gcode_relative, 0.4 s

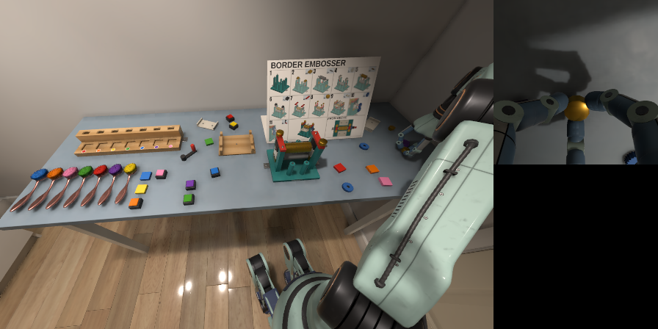R 276 -552 31, 0 0 -100, 26 97 0, 19, tips 0 -17 146, 16 9 146, -15 9 147. Base. Camera 77 185 507, 57 -20 -80, -34 -94 0

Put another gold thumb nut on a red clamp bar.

G91 G1 X0.0 Y0.0 Z4.8 A0.0 B0.0 C0.0 S4.7
